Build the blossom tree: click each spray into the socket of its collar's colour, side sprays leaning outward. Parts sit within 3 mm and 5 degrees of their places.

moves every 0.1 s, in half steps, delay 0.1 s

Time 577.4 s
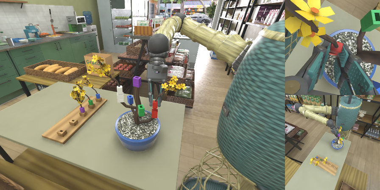C532 R514581363495587450401500511018e561517502

R500510500
R500510500
R500510500
R500510500
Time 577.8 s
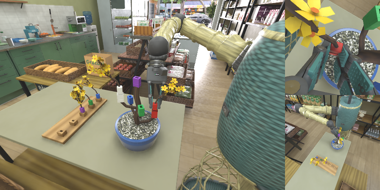C532 R514583362494587450401500511018e561518502

R500510500
R500512500
R500516500
R498500499500500500500
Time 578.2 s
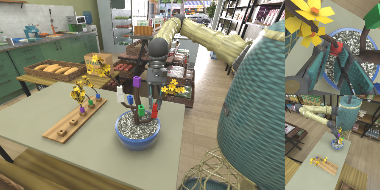C532 R514584362495586450401500511018e561518503

R500500500
hold
hold
hold
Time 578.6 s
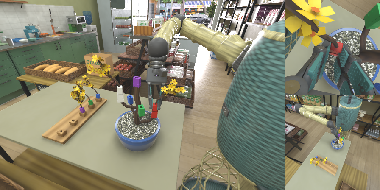C532 R514584362495586450401500511018e561518503

hold
R500498500502500501500
hold
hold
R500498500502500501516
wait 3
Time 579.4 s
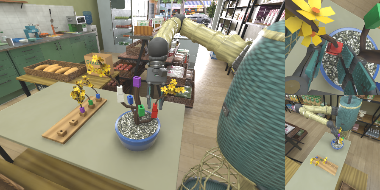C532 R514584363495587450401500511035e561518502

R500488507
R502468520
R498462543
R491474571
